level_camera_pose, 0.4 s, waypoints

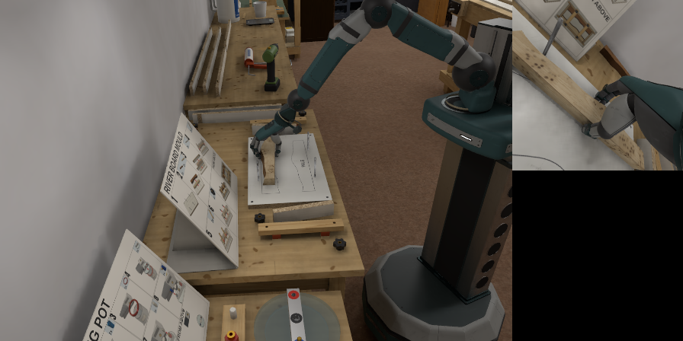R -7 738 1245, 0 99 10, -100 0 4, 46, tips 15 16 124, 24 76 125, 7 78 125. Base. Camera 732, -4 54 84, 100 7 0
R498685561500599510400500504046t500500500i500500500m500500500 B500500500

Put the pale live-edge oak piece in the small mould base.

R500679561501599510400500504030t502526494i498485497m500488497
